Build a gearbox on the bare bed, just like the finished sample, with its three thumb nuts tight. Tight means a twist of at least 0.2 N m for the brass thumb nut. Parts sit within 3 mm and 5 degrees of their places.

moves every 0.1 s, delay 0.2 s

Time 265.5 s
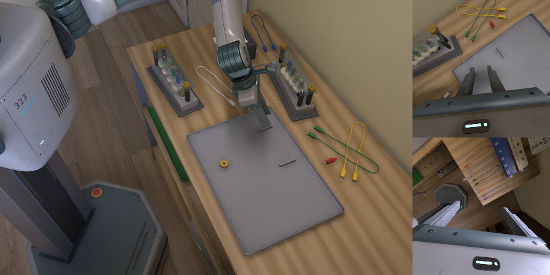C554 R418646258500600500474500403128e333579264 L535730431542591499495501400037e493640511

L447520458500485500500
L450520460500486501500
L457517467500488501500e519523443
L467513474500491500500
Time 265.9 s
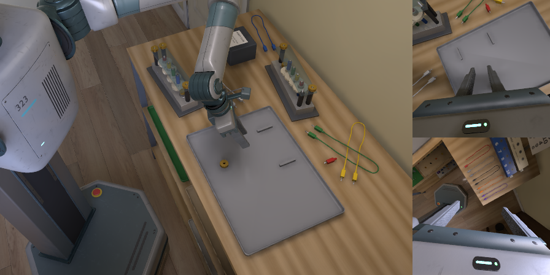C554 R418646258500600500474500403128e333580265 L520736419542590504510500401037e503646492

L479507485500494500500
L489504493
hold
hold
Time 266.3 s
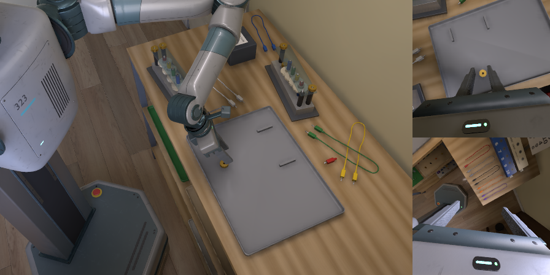C554 R418646258500600500474500403128e332580264 L506741409541591510523500403037e507653476

hold
hold
L499507501
L499515501
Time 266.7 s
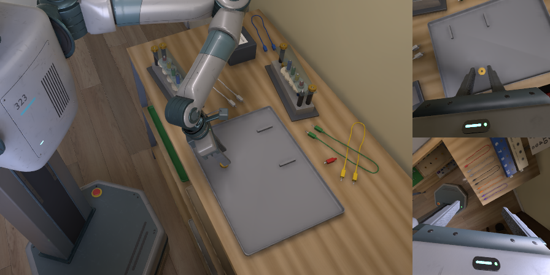C554 R418646258500600500474500403128e332579264 L505742408541591511525500403037e507653475

L499522501
L500523501
L500520501
L500515501e499510498
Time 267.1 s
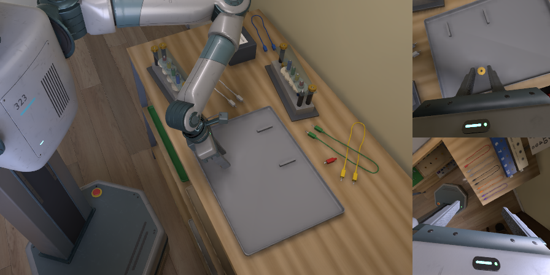C554 R418646258500600500474500403128e332580264 L505747407541591511525500403037e507656474

L499509501e500504499
hold
hold
L499500501499500500463
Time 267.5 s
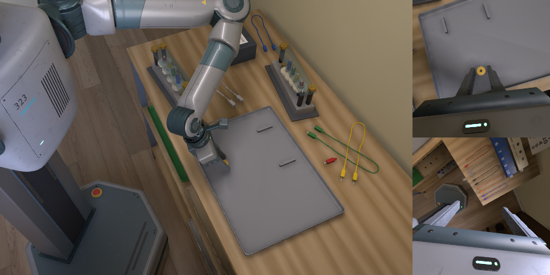C554 R418646258500600500474500403128e332579264 L505752408541591511525500403037e507660474

hold
hold
hold
hold
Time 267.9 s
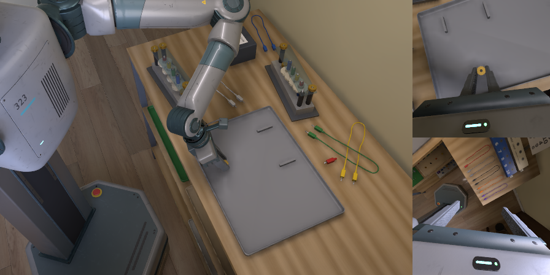C554 R418646258500600500474500403128e332580264 L505752408541591510525500403024e507660474

hold
L500489501
L502479503
L509471509
L517470517e496473523
L528472527e491472535
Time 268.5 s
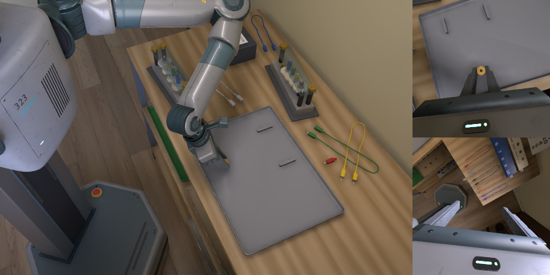C554 R418646258500600500474500403128e332580264 L505750408541591510525500403024e507659475

Re502499499 L538474536e487471544
L545476542e483475549
Re502501501 L547477545e480477549
L548475546500500499500e478479547
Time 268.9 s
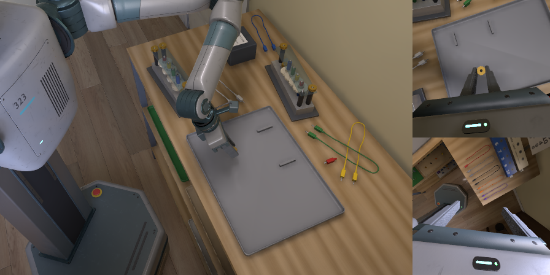C554 R418646258500600500474500403128e332579264 L513741414540591510525500403024e505650485

L549475546e478480542
L549475546
L549475546
L548475546
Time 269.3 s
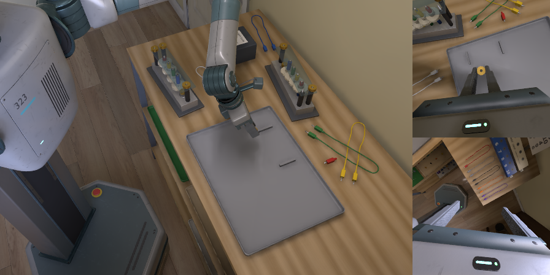C554 R418646258500600500474500403128e332579264 L527734426540591510525500403024e499643501

L549475546
L549477546e484490521
L549479546e488492515
L548482545e490493512
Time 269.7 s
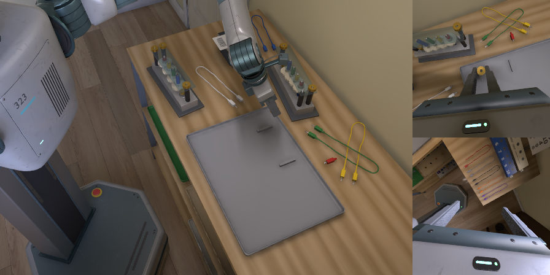C554 R418646258500600500474500403128e332579264 L544727440541591510524500403024e492639512

L545487542e494496507
L535497534
L524506524
L513508513
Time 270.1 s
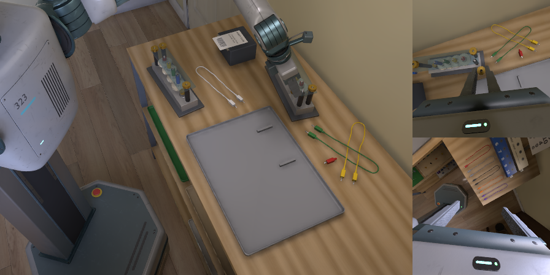C554 R418646258500600500474500403128e332579264 L561720454541591510525500403024e489636517

hold
hold
hold
hold
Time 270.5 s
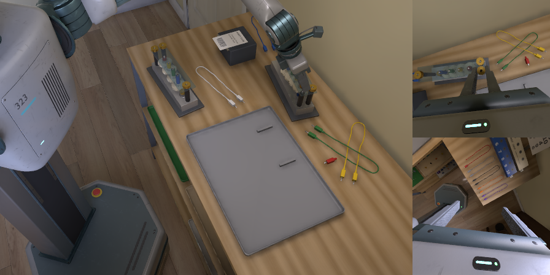C554 R418646259500600500474500403128e332579264 L569722461541591510525500403024e489637517

L498502500
L498505500
L498506500
L499506500
L499505501
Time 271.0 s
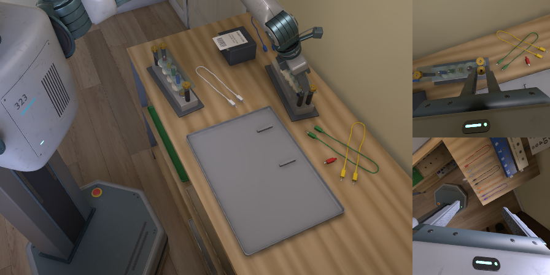C554 R418646258500600500474500403128e332579264 L569723461541591510525500403024e489638517

L499505501
hold
hold
hold
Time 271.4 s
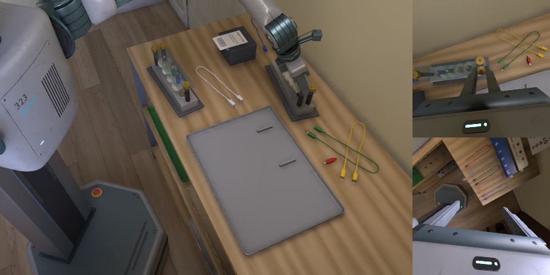C554 R418646258500600500474500403128e332579264 L569725461541591510525500403024e489639517

hold
L499499500500500500510
L499499500500500500503
L496500499
L491502498
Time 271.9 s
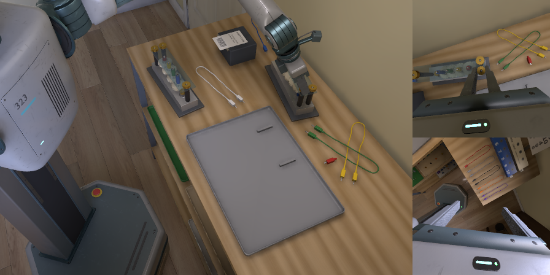C554 R418646258500600500474500403128e332579264 L569726461541591510525500403024e489639517

L488503495
L490502493
L498500494
L509499498
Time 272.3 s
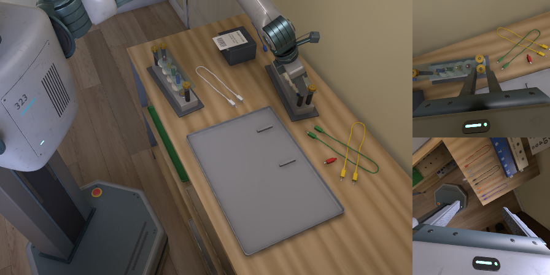C554 R418646258500600500474500403128e332579264 L567726461541591510524500403027e489639517

L518499502
L524499504
L520499507
L510498510
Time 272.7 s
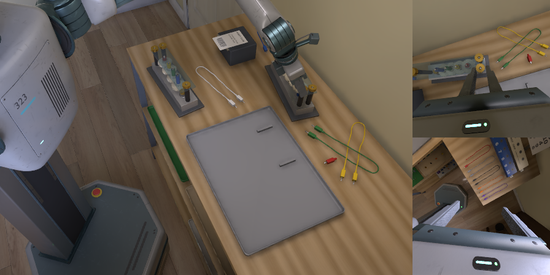C554 R418646259500600500474500403128e333579264 L567727461541591511525500403028e490640516

L497498509
L485498505
L478499499e494496507
L474499496e495496506
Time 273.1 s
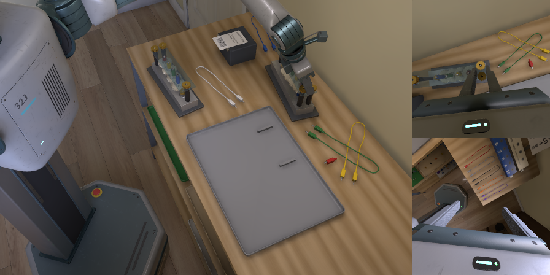C554 R418646258500600500474500403128e332579264 L573727463541591510525500403028e490640516

L479499494
L488499491
L501500492
L513500496
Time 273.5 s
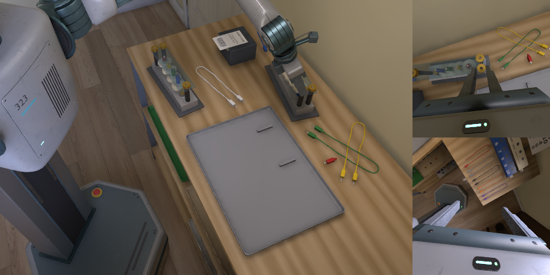C554 R417646258500600500474500403128e332579264 L567726461542590510524499403028e488639518

L521499502
L524499505
L519499507
L510498510
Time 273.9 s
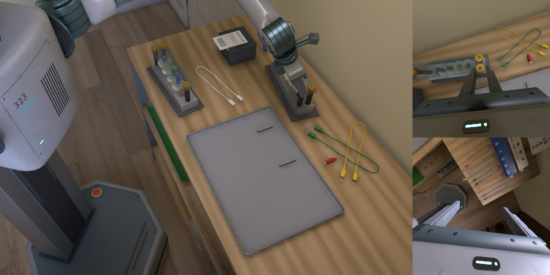C554 R417646259500600500474500403128e333579264 L567727460541591511525500403028e489640516

L497498509
L486498505
L478499499
L474499496
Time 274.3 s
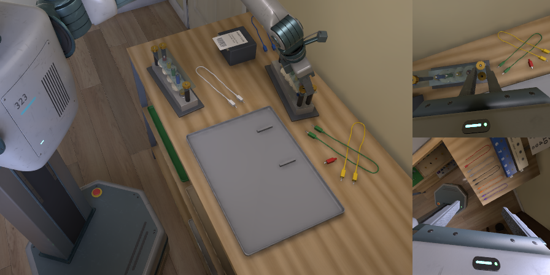C554 R418646258500600500474500403128e332579264 L573727462541591510525500403027e490640516

L478500494e498496502
L488500491e503496496
L501500492
L513499496
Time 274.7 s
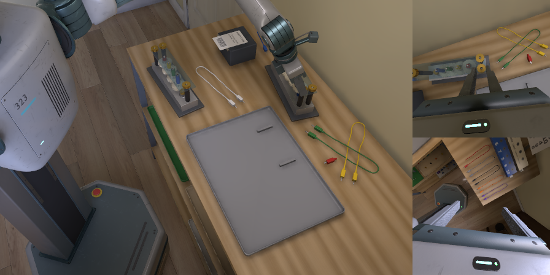C554 R417646258500600500474500403128e332579264 L567726461542590510524499403028e488640519

L521499502
L524499505
L519499507
L510498510
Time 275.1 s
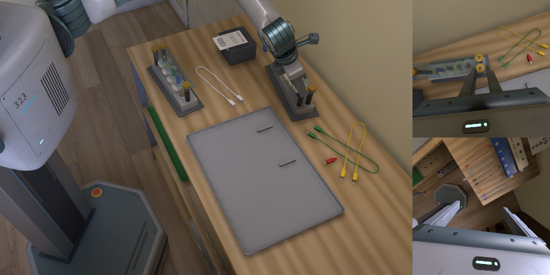C554 R418646259500600500474500403128e333579264 L568727461541591511525500403028e489640516

L497498509
L486498505
L478499499
L474499496
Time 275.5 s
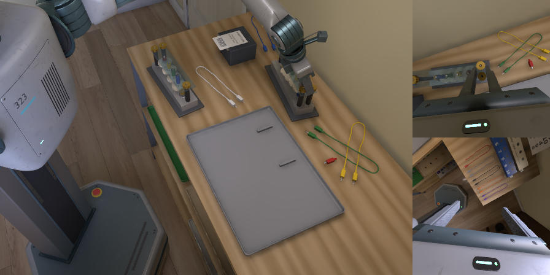C554 R418646258500600500474500403128e332579264 L573727463541591510525500403027e490640516

L478499494
L488500491
L501500492e509497488
L513500496
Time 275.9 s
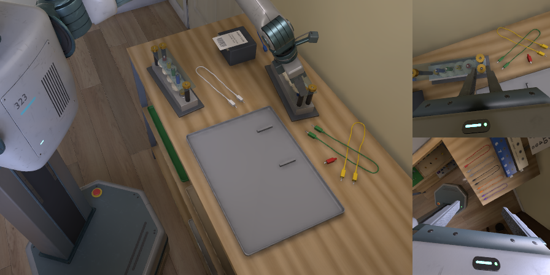C554 R417646258500600500474500403128e332579264 L567726461542590510524499403028e488640519

L520499502
L524498505
L519498507
L509498510
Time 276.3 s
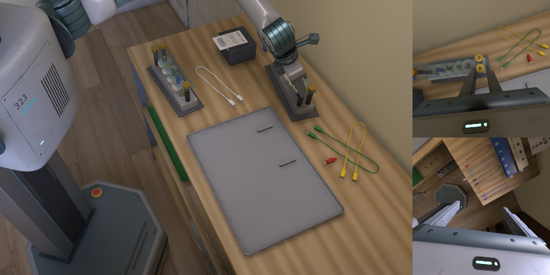C554 R418646259500600500474500403128e333580265 L568727461541591511525500403028e489640516

L497498509
L485498505
L478498499
L474499496
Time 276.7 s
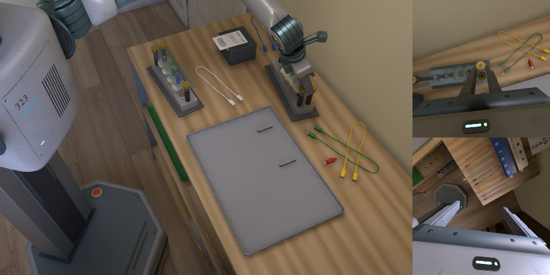C554 R418646258500600500474500403128e332580265 L573727463541591510525500403028e490640516

L479499494
L488499491
L501500492
L513499496e511498486
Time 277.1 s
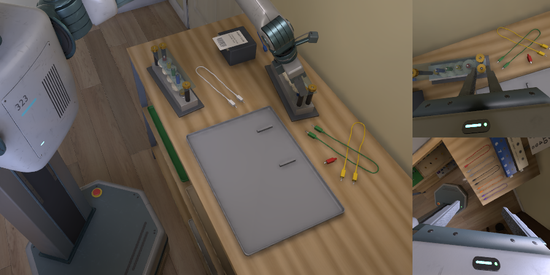C554 R417646258500600500474500403128e332580265 L567726461542590510524499403028e488640519

L521500502
L524499505
L519499507
L509498510
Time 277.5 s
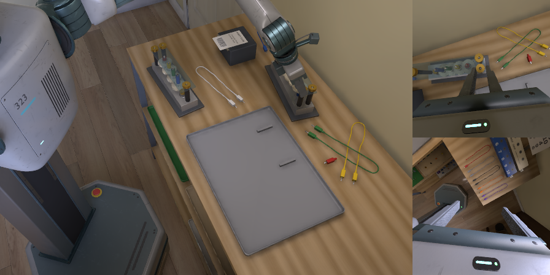C554 R418646259500600500474500403128e333579264 L568727461541591511525500403028e489640516

L501498510
L497498509
hold
hold
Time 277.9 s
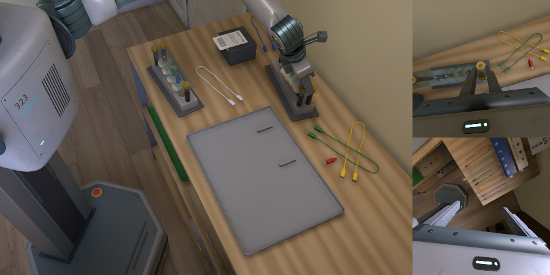C554 R418646258500600500474500403128e332579264 L573727463541591510525500403027e490640516

hold
L490499501
L482499498
L475499496
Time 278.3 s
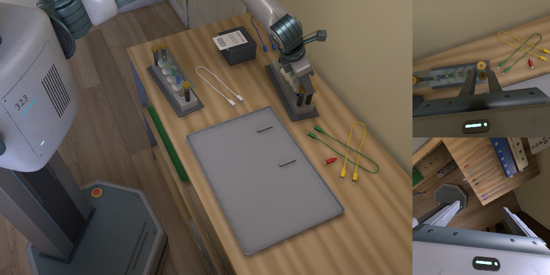C554 R418646258500600500474500403128e332579264 L573727463541591509524499403029e489640516

L475499495
L483500493
L494500491
L507500495e510496487
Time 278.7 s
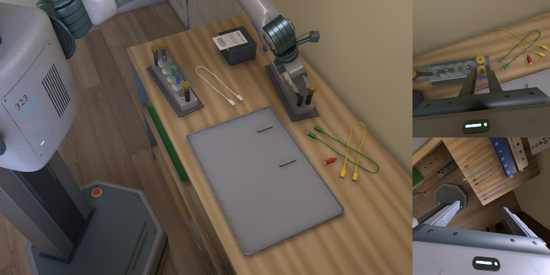C554 R418646258500600500474500403128e332579265 L567726461542590509524499403029e488640519

L517499500e510497487
L522499504
L522499506
L514499509
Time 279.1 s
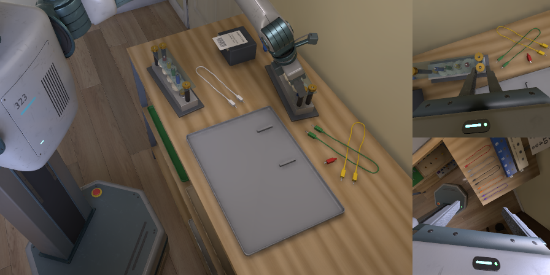C554 R418646259500600500474500403128e333579264 L567727461541591511525500403028e489639517

L504498511
L491498507
L481498502
L475499497
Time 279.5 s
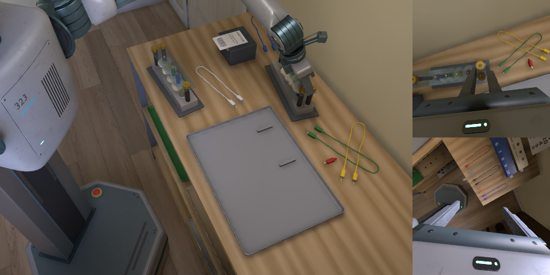C554 R418646259500600500474500403128e332579264 L573727462540591510525500403027e490640515

L475499495
L483499492
L494499490
L508500494
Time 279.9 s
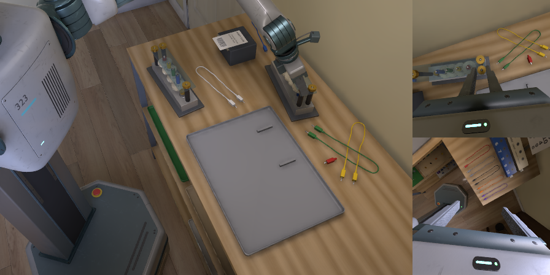C554 R418646258500600500474500403128e332579264 L567726461542590510524499403028e488640518

L518500499
L523500504e509498488
L522499506e507497490
L514499509e503499496
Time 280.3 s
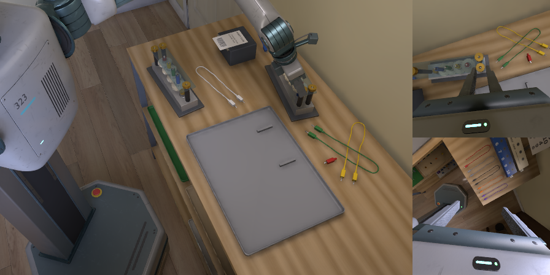C554 R418646259500600500474500403128e333579264 L567727461541591511525500403028e489640517

L503498510
L491498507
L481499502
L476499497
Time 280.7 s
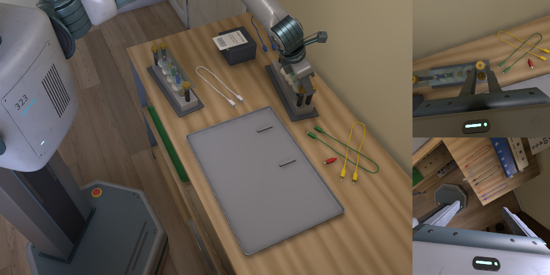C554 R418646258500600500474500403128e333580265 L573727462541591510525500403027e490640515

L475499495
L483499492
L494500490
L508500494
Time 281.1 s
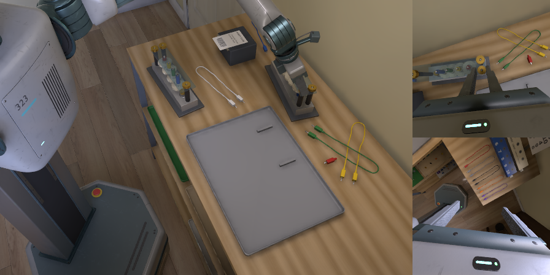C554 R418646258500600500474500403128e332580265 L568726462542590510524499403028e488640518

L518500499
L523500504
L522499505
L514498508
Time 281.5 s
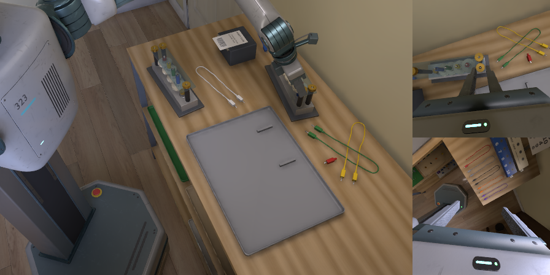C554 R418646259500600500474500403128e333580265 L568727461541591511525500403028e489640517

L504498510
L491498507
L481499502e493497509
L475499497
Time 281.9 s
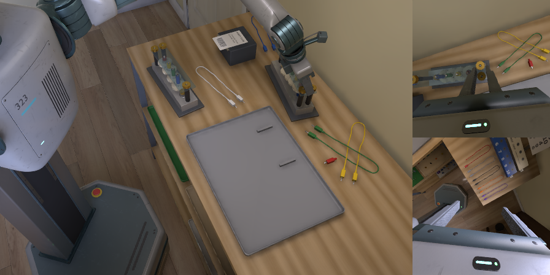C554 R418646258500600500474500403128e333580265 L573727462541591510525500403027e490640515

L476499495
L486499493
L499499492
L510499495
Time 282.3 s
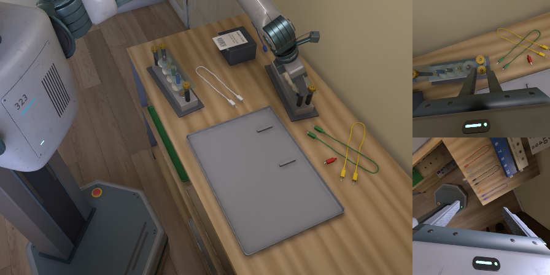C554 R418646258500600500474500403128e332579264 L567726461542590510524499403028e488640518

L515499499
L516499502
L515499503
L508499506
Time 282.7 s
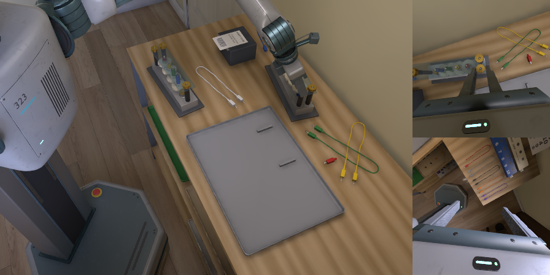C554 R418646259500600500474500403128e333579264 L568726461541591511525500403028e489640516

L501499509
L492499507
L486499503
L483499499
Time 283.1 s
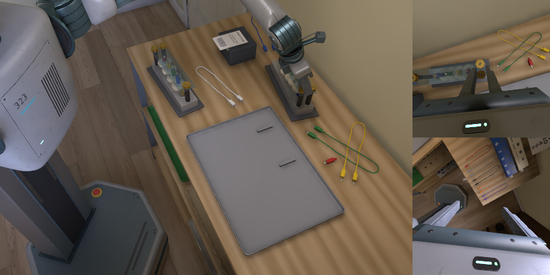C554 R418646258500600500474500403128e333579264 L572727462541591510525500403027e490640516

L483499498
L490500495
L498500492e507498491
L506500494e510497487
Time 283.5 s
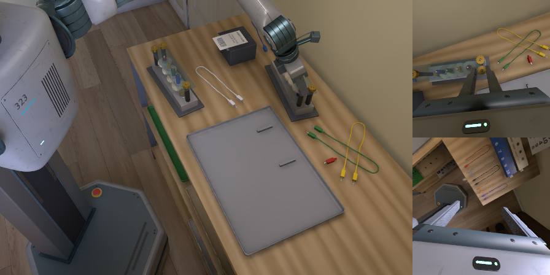C554 R418646258500600500474500403128e332579264 L568726462541591510524499403028e488640518

L512499498
L515499501
L515498502
L511498501
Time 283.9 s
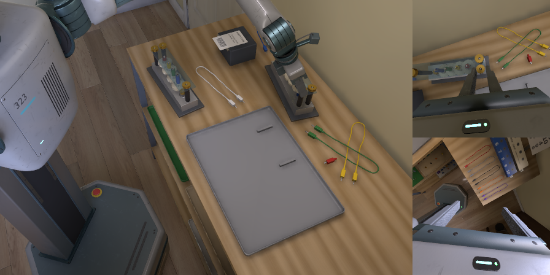C554 R418646259500600500474500403128e333579264 L568727461541591511525500403028e489639516

hold
hold
hold
hold
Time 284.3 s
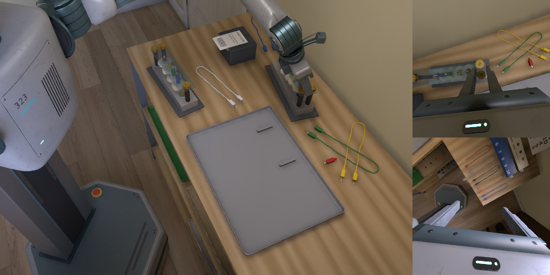C554 R418646259500600500474500403128e333579264 L572727462540591511525500403028e491640515

L499498498499497499500
L498498498499493499500
L495498497500488500500
L493498497500484500500
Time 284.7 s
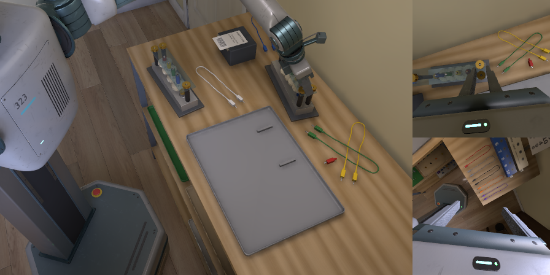C554 R418646259500600500474500403128e333579264 L572727462541591511526500404028e491640515

L491498497500482500500
L491498497499481500500
L492498497499483500500
L493498498499486500500
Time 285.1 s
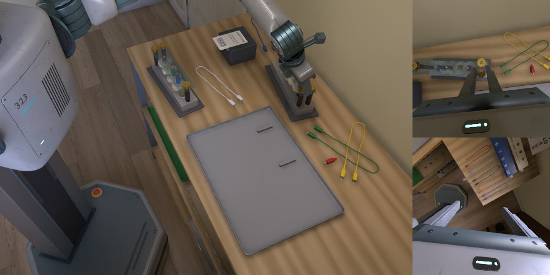C554 R418646259500600500474500403128e332579264 L571727462538591519543501410028e492640512

hold
hold
hold
L498499500500499500500
